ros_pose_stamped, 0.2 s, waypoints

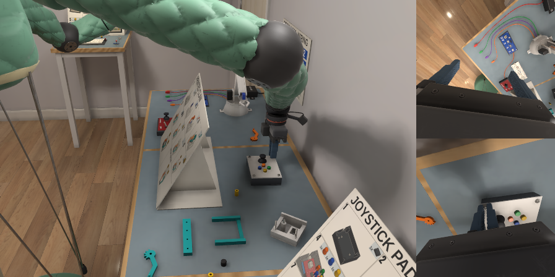R 740 -457 846, 0 0 -100, -62 -79 0, 7. L 906 236 1119, 2 1 -100, 0 -100 -1, 110. Base. Camera -167 -1056 1503, 62 62 -49, 71 -70 0
right_pose: {position: {x: 0.7401, y: -0.4566, z: 0.8462}, orientation: {x: -0.945, y: 0.328, z: 0.000, w: 0.001}}
right_gripper: {position: 0.0073}
left_pose: {position: {x: 0.9059, y: 0.2358, z: 1.1189}, orientation: {x: -1.000, y: 0.001, z: -0.008, w: 0.003}}
left_gripper: {position: 0.1100}
base: {forward: 0.0000, left: 0.0000, turn_left: 0.000}

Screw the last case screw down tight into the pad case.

right_pose: {position: {x: 0.7401, y: -0.4558, z: 0.8462}, orientation: {x: -0.844, y: 0.536, z: 0.001, w: 0.001}}
right_gripper: {position: 0.0004}
left_pose: {position: {x: 0.9060, y: 0.2358, z: 1.1188}, orientation: {x: -1.000, y: 0.001, z: -0.008, w: 0.003}}
